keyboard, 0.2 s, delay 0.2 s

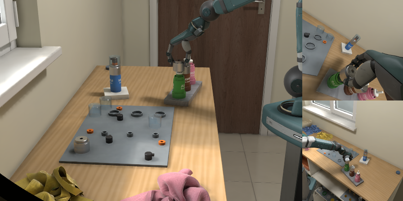R 107 446 1592, 0 100 0, -87 0 49, 39, tips 15 19 124, 24 74 125, 6 73 125. Base. Camera 1411, 0 35 94, 100 1 0

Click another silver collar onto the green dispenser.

> f1 x15
